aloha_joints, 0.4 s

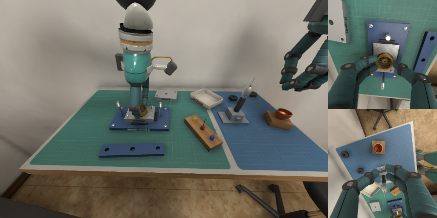R joints 66 74 -53 113 88 -90 -112, 417 -283 132, -1 1 -100, -97 26 1, 13, tips 0 -16 145, 12 14 146, -12 15 147. L joints 103 36 -104 99 -90 67 -98, 435 68 48, 5 12 -99, -100 1 -5, 32, tips 0 31 145, 12 -19 146, -12 -17 147. Torso joints 478. Base. Head 0 40. Camera 193 0 240, 76 0 -64, 0 -100 0
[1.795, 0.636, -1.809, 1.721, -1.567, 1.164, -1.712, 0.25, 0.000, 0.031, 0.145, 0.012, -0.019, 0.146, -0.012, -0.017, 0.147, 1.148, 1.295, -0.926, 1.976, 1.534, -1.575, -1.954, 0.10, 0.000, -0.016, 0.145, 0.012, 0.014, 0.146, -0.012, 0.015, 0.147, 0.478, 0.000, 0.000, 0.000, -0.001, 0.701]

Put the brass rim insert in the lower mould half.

[1.796, 0.617, -1.812, 1.706, -1.567, 1.176, -1.707, 0.14, 0.000, 0.021, 0.143, 0.012, -0.012, 0.144, -0.012, -0.010, 0.144, 1.147, 1.296, -0.925, 1.976, 1.534, -1.574, -1.955, 0.11, 0.000, -0.015, 0.145, 0.012, 0.014, 0.146, -0.012, 0.015, 0.147, 0.478, 0.000, 0.000, 0.000, -0.001, 0.701]
